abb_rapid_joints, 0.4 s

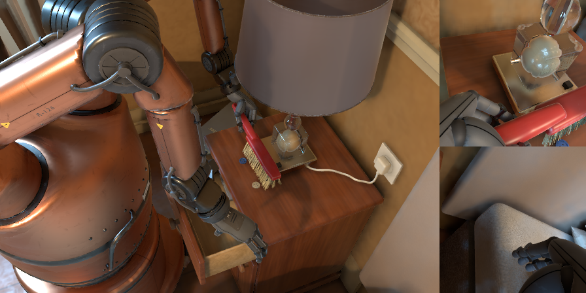R joints -42 67 -19 120 37 -32 -4, 428 27 731, 0 0 -100, 100 0 0, 81, tips 13 -10 103, 18 89 104, 3 90 105, -11 90 102. L joints 78 64 9 99 -103 -27 92, 293 417 614, 23 -76 -61, -67 -58 46, 1, tips 12 -29 103, 17 -48 105, 3 -37 102, -10 -40 102. Torso joints 69. Camera 552 -374 1550, -25 58 -77, 92 40 0
T_ROB_R: MoveAbsJ [-42.2,67.4,-18.8,119.7,36.7,-32.3,-4.5], vmax, fine, tool0;
T_ROB_R: g_MoveTo 80.6;
T_ROB_R: Set_thumb [12.5,-10.3,103.3];
T_ROB_R: Set_index [17.8,89.0,104.3];
T_ROB_R: Set_middle [3.3,89.6,105.3];
T_ROB_R: Set_ring [-10.6,89.9,102.2];
T_ROB_L: MoveAbsJ [78.3,63.6,9.3,98.7,-103.1,-26.9,92.3], vmax, fine, tool0;
T_ROB_L: g_MoveTo 1.0;
T_ROB_L: Set_thumb [11.8,-29.1,102.8];
T_ROB_L: Set_index [17.2,-48.1,104.5];
T_ROB_L: Set_middle [3.3,-37.4,102.0];
T_ROB_L: Set_ring [-10.2,-39.7,102.3];
Set_torso [68.6];

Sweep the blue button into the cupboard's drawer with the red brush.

T_ROB_L: MoveAbsJ [78.0,65.5,8.7,96.5,-103.5,-27.6,92.6], vmax, fine, tool0;
T_ROB_L: g_MoveTo 0.0;
T_ROB_L: Set_thumb [13.9,-41.2,98.7];
T_ROB_L: Set_index [16.8,-35.6,99.8];
T_ROB_L: Set_middle [3.9,-37.3,101.8];
T_ROB_L: Set_ring [-10.2,-39.6,102.3];
